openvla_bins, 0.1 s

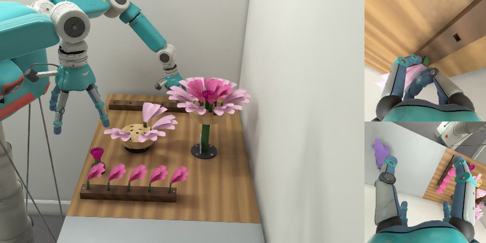R -233 -16 971, -4 85 52, 43 -45 78, 126, tips 0 -73 123, 72 0 123, 0 72 123, -72 0 123. L -16 -98 1879, 22 83 50, -97 19 12, 0, tips 0 -23 79, 18 0 123, 0 6 96, -19 0 123. Base. Camera 946, 4 -85 -52

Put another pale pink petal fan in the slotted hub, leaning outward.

128 128 128 128 128 128 255 128 128 128 128 128 128 128 128 128 128 128 128 128 129 128 128 128 128 0 128 128 128 128 128 128 128 128 128 128 128 128 128 128 128
